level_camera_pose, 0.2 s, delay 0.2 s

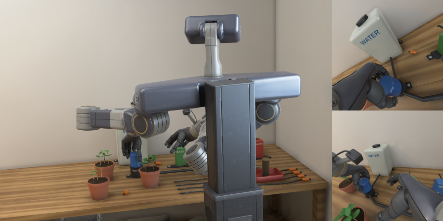R -12 615 2022, -71 69 -12, -18 0 98, 87, tips 15 -4 124, 24 98 125, 6 97 125, -10 40 66, -21 39 60. L -172 662 2051, 4 100 -9, 39 -9 -92, 63, tips 16 -8 125, 21 -86 125, 4 -86 126, -13 -86 121, -28 -89 109. Base. Camera 754, -1 21 98, 100 5 0
R497654756429569488482500598087t500500500i500500500m500500500r500500500l500500500 L457666763504600491539491408063t500500500i500500500m500500500r500500500l500500500 B500500500

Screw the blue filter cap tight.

Rl499500500 L457666763509600498597491476063l500501500
